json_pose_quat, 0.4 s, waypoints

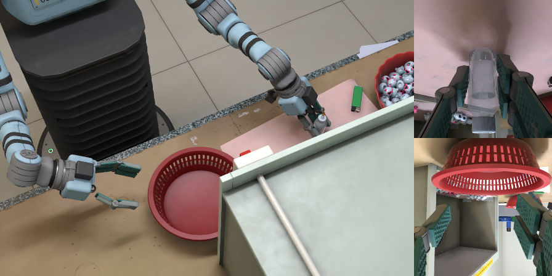R 509 -39 134, 36 81 -46, -91 41 0, 72. L 515 457 37, 45 38 -81, -64 77 0, 30. Camera 1103 -139 1304, -46 22 -86, 44 90 -1
{"right": {"position": [0.509, -0.039, 0.134], "rotation": [0.438, -0.464, 0.716, 0.283], "gripper": 0.072}, "left": {"position": [0.515, 0.457, 0.037], "rotation": [0.289, -0.324, 0.895, 0.106], "gripper": 0.030}}

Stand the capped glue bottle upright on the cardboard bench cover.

{"right": {"rotation": [0.438, -0.464, 0.715, 0.284]}, "left": {"position": [0.514, 0.457, 0.033], "gripper": 0.000}}
